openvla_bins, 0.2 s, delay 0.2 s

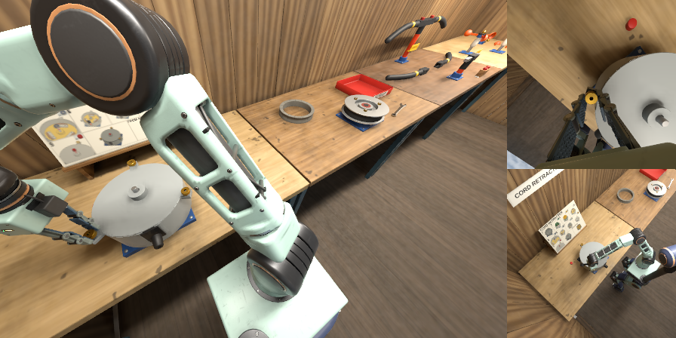R -449 172 454, 0 64 77, -7 -77 64, 25. Base. Camera 1461, 0 -64 -77

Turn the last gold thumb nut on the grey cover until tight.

128 128 128 127 187 199 36 128 128 128
